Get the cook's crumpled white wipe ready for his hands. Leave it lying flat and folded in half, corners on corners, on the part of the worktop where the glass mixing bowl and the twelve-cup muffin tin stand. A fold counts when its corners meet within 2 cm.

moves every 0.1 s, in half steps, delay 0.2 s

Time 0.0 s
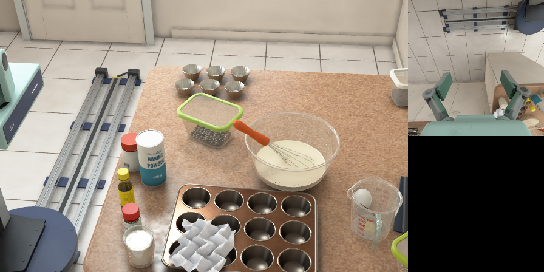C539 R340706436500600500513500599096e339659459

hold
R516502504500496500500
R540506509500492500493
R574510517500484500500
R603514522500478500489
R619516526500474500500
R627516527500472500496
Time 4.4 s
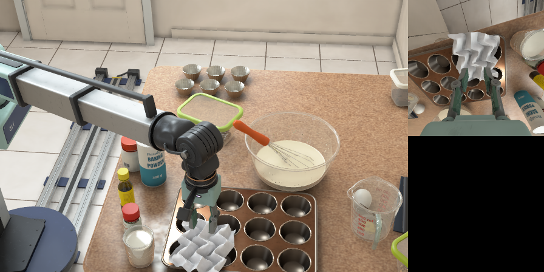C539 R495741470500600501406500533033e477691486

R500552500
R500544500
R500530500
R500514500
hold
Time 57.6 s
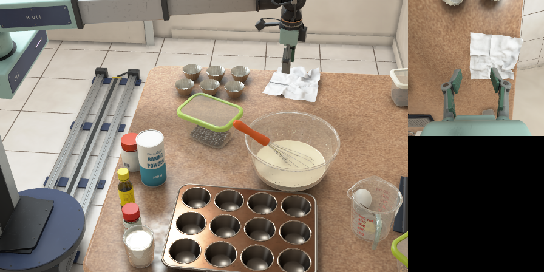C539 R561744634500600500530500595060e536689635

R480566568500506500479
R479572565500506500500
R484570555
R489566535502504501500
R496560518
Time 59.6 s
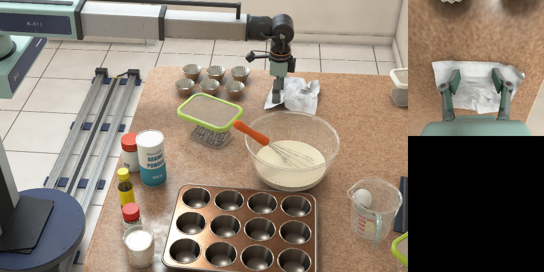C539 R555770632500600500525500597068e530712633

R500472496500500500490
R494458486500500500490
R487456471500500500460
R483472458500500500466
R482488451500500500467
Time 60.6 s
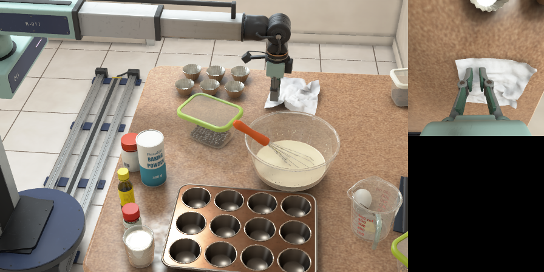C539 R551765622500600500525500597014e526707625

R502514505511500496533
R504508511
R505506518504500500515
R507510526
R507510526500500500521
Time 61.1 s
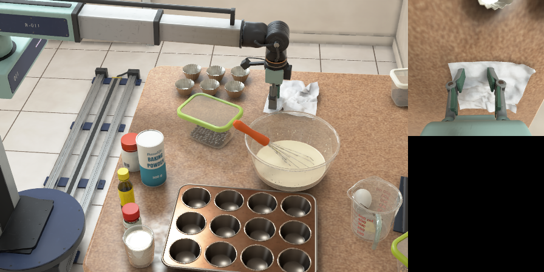C539 R551768621502600504525495597047e525711622

R507510526500500500500
R508510524500500500522
R507514526500500500500
R508514529
R506496523
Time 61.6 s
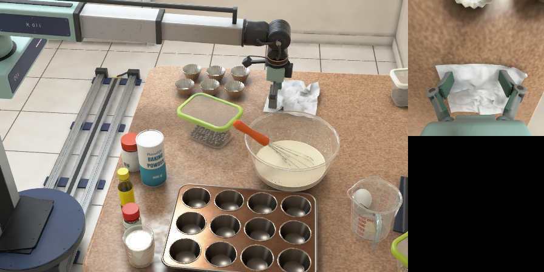C539 R552771627501600505525495597096e527712627

R505474513
R507450504500506500497
R513436502500512500494
R519438503499524502500
R525452503499534502495
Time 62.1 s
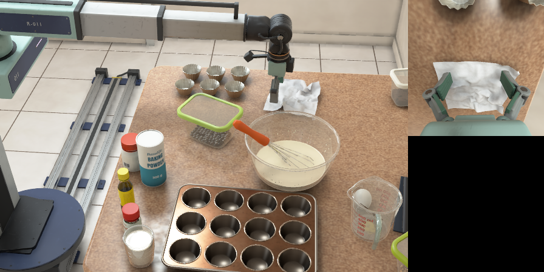C539 R554766631501600504527496596095e528710631

R530460503497540501500
R532464503497542501496
R532466503497542501500
R534466503499542502496
R534464503499542502500
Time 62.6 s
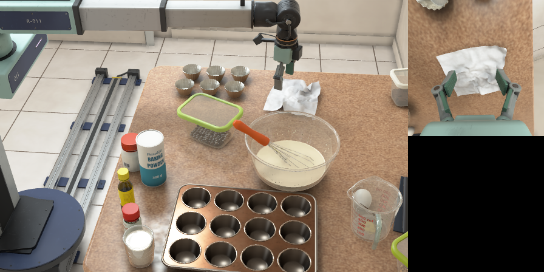C539 R559756632501600503551497586081e533700632

R534464503499542502496
R532466503497542501500
R532468503497540501500
R528472503499534502500
R521478504499526502497
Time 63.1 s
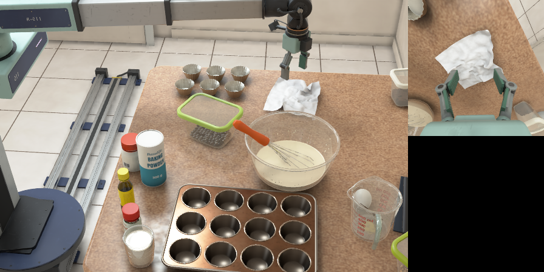C539 R567749632501600501575499566073e541694633

R512488504500516500500
hold
R502500501500502500500
hold
hold
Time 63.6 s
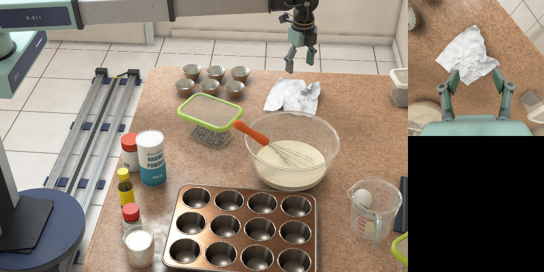C539 R570745633500600501584499554070e545690634

R502504501500508500500
R504508502500516500496
R507514504500528500500
R510518507500536500493
R512520508500540500500
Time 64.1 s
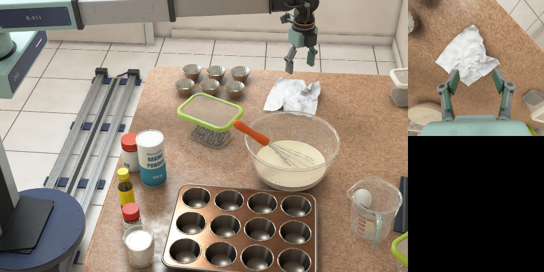C539 R570746633500600501586500550070e545690634

R513522509500542500497
R513522509500544500500
R513522506500544500500
R513522506500544500500
R513522506500544500495
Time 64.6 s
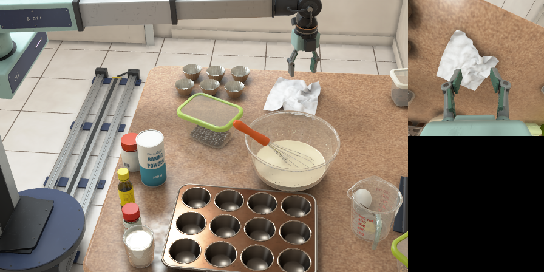C539 R573750634500600500597500523060e548694636

R512522508500544500500
R512522508500544500497
R510522507500542500500
R511524505500540500500
R509526504500534500500
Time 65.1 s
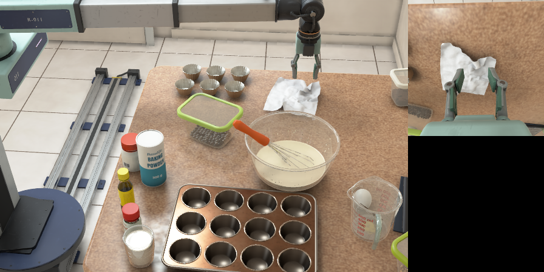C539 R576755636500600500599500487051e550698637

R509532504500524500500
R504542504500514500500
R503550504
R502552501
R500546500500500500510
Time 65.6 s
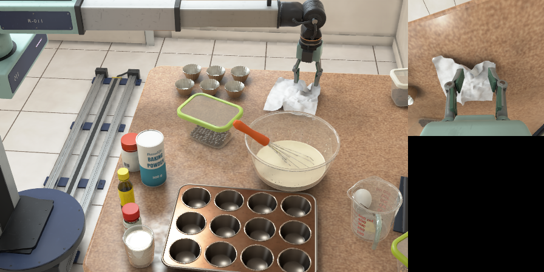C539 R577762637500600500594500467051e552704638

R500532500
R500520500500500500522
R500510500
R500508500500500500511
R500508500
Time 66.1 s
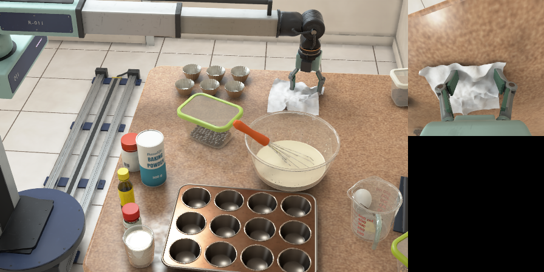C539 R578770637500600500594500467073e553712638

R500510500500500500513
R500512500
R500512500
R500494500
R500472500500498500497
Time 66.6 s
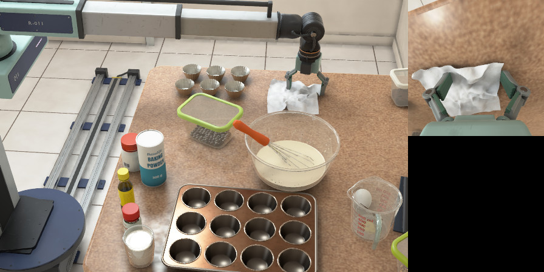C539 R577772637500600500594500466096e553714638

R499452497500492500500
R495444493500482500493
R494452490500472500497
R495462488500462500500
R495470488500458500500
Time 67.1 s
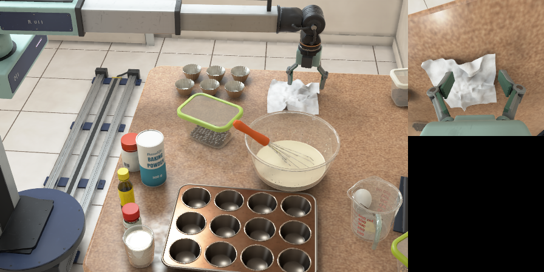C539 R577765637500600500596500473089e552708638

R493472488500456500493
R492474489500456500500
R492474489500456500490
R493474488500456500500
R493474488500456500497
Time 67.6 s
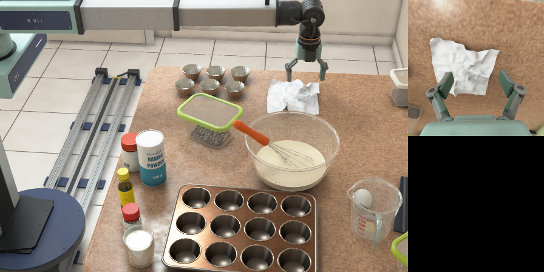C539 R576758634500600500600500504085e551702636

R493474488500456500500
R492474489500456500497
R493474488500456500500
R493474488500456500497
R493476488500456500500
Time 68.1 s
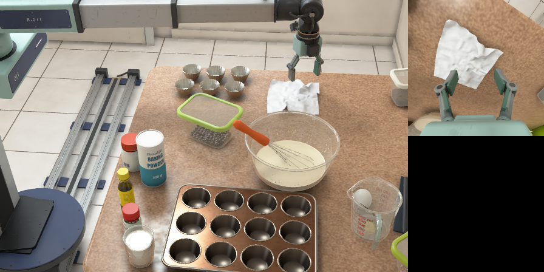C539 R574753632500600500594500533075e549697633

R493476488500458500500
R492478489500464500500
R495482491500470500500
hold
R499496497
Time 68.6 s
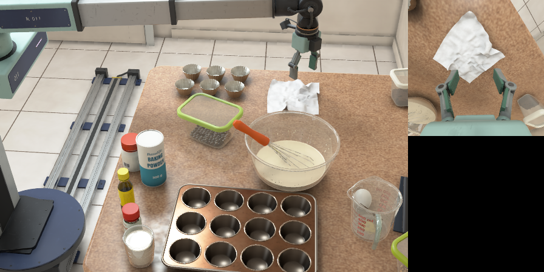C539 R572747629500600500577500563072e548692631

R498500499500498500500
hold
R500500500
hold
R501502498500496500496
R501508498500488500500
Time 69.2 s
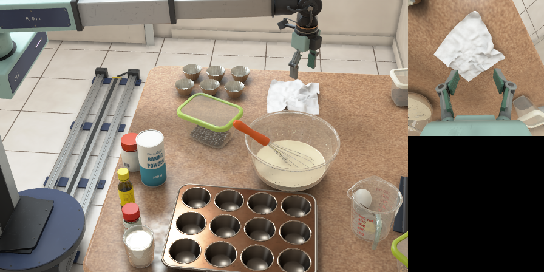C539 R572746629500600500574500568072e547691631

R503516495500478500491
R504524493500470500500
R504528491500462500495
R504530491500458500500
R504532491500456500495
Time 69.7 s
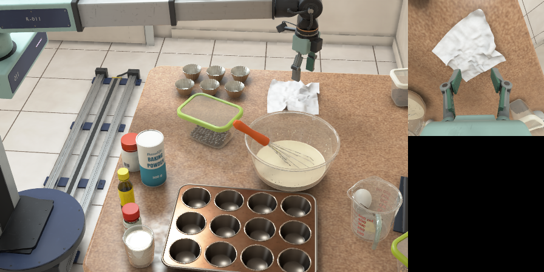C539 R572749628500600500566500575062e548693630

R504534491500456500500
R504534491500456500495
R506532492500456500500
R505530494500458500496
R504528493501462498500
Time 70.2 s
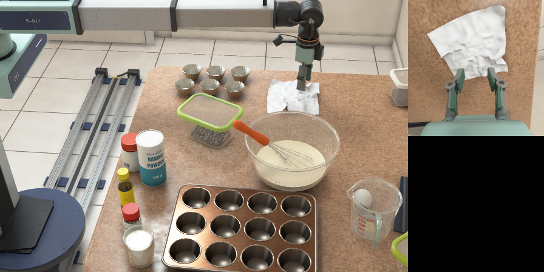C539 R573756626500600500539500592046e549699628

R503534495501470498500
R502544496
R501550498
R501550498
R501538498500500500513
